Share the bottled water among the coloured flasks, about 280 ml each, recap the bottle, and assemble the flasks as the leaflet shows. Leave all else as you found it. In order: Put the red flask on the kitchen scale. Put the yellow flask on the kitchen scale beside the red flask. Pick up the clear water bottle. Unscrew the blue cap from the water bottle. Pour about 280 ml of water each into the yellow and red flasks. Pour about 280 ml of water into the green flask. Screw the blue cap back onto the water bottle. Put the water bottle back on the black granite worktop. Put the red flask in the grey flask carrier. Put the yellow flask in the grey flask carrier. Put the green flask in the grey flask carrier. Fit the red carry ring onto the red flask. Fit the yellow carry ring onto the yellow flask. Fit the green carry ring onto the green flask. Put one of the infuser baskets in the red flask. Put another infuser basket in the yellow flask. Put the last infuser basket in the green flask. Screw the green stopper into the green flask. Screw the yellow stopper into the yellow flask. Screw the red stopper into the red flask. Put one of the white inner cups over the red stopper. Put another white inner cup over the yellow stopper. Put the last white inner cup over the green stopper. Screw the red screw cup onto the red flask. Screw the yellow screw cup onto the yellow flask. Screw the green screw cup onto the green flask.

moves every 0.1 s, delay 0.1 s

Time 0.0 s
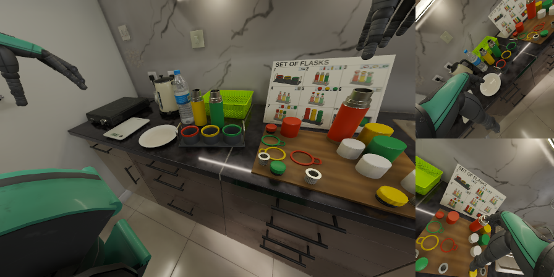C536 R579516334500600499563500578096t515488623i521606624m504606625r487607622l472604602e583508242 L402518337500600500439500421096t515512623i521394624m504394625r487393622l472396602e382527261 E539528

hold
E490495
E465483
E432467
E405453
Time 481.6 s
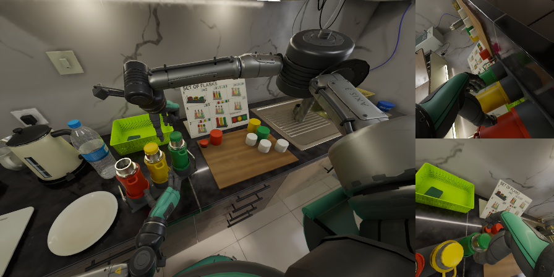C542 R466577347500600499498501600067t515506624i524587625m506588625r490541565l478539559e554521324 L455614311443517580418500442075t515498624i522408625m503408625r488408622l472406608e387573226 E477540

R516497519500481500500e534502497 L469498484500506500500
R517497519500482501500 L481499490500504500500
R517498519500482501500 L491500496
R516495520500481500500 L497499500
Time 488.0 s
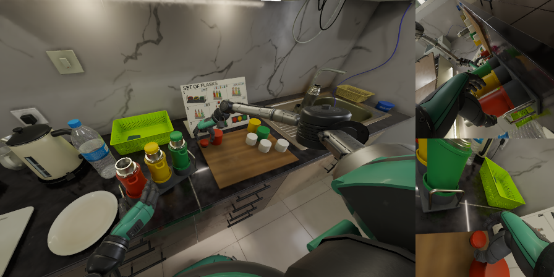C542 R498627386501600501402501521056t515511624i524583625m506583626r490540566l479539559e571555321 L444613305451518585414500450075t515498624i522408625m503408625r488408622l472407608e381564214 E477540

Rt500504500i500498500m500498500r499500500l500499500
Rt500498500m500501500
Rm500503500r500500501
Rm500502500
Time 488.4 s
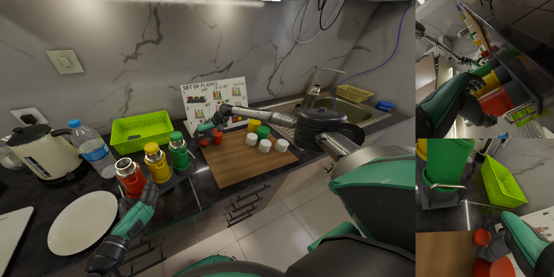C542 R498629386501600501402500521049t515516624i524580626m506580625r490540565l478539559e570555321 L444613305451518585414500450075t515498624i522408625m503408625r488408622l472407608e381564214 E477540

Ri500501500
hold
hold
hold
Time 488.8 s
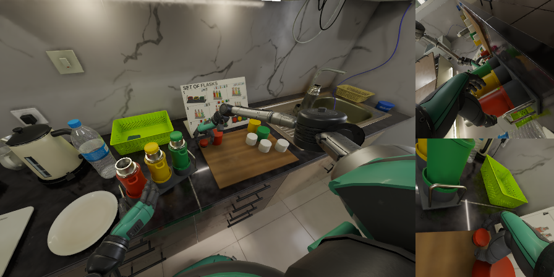C542 R498629386501600501402500521053t515513624i524581625m506581625r490540566l478539559e570555321 L444613305451518585414500450075t515498624i522408625m503408625r488408622l472407608e381564214 E477540

R500500500t500504500i500496500m500496500 L496499506500500501500
R500501500t500505500i500495500m500495500 L491499513
Rt500505500i500495500m500495500 L489499519
Rt500504500i500495500m500495500 L488499521
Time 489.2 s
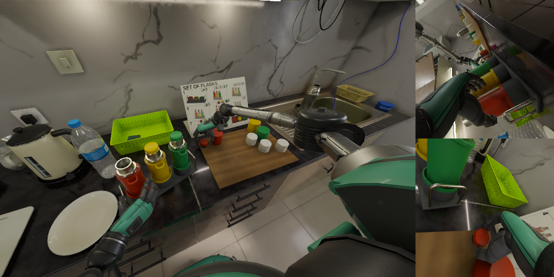C542 R498629386501600501402500521046t515516624i524577626m506578625r490540566l478539559e570556321 L441613308450517585414499450075t515498624i522408625m503408625r488408622l472407608e381563216 E477540

Rt500504500i500495500m500495500 L489500519
L491499515
Rt500506499i500497499m500497499 L494499509
R499498499t502523495i499489498m500490497r500500498l501501498
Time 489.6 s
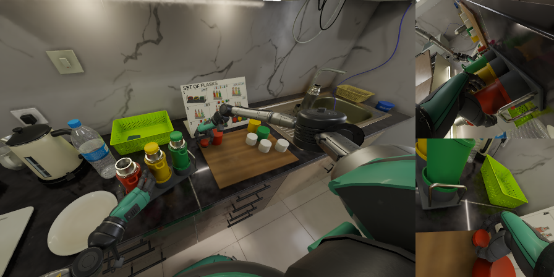C542 R498629386501600501402500521040t515518624i524573626m506574625r490540566l478539559e570556321 L437613316450517585414499450075t515498624i522408625m503408625r488408622l472407608e381563217 E477540

R496492498499498500500t503537487i498482495m499483493r500500497
R491484495499495500500t503537487i498482495l501501497e497491503
R481476490500489500500t503535488i498481495m499482494r500500497e492488505
R471470485500484500500t503531491i498482496m500484495r500500497l500500498
